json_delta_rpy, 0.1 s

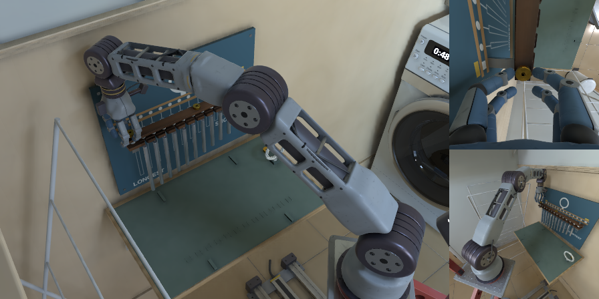R 943 -205 355, 1 -1 -100, -78 63 -1, 28, tips 19 -22 147, 18 22 147, -18 22 147, -18 -22 147. Base. Camera 505 582 1165, 14 -69 -71, -98 -19 -1

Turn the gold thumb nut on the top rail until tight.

{"arm": {"position": {"x": -0.2, "y": 0.8, "z": 0.2}, "rotation": {"roll": -0.1, "pitch": -0.3, "yaw": 1.4}}}
